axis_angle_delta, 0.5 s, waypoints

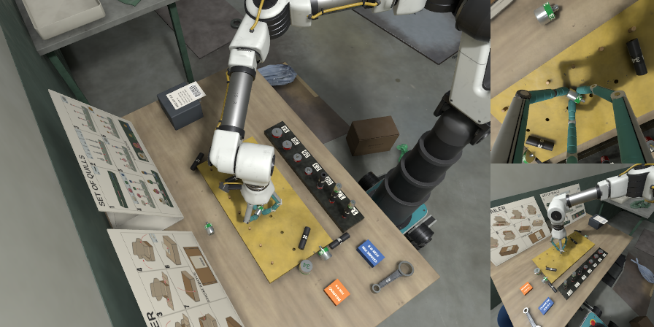R 558 -165 29, -1 0 -100, -91 -42 1, 18, tips 0 -15 199, 14 8 199, -14 8 199. Base. Camera 765 130 946, -25 -43 -87, -82 57 -4

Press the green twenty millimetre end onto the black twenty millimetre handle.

position: -1.0 0.3 5.8; rotation: 0.60 -0.09 0.79 14.7; gripper: 0.4; thumb: 0.0 0.6 -0.2; index: -1.0 -0.5 -0.4; middle: 1.0 -0.3 -0.3
base: 0.0 0.0 0.0
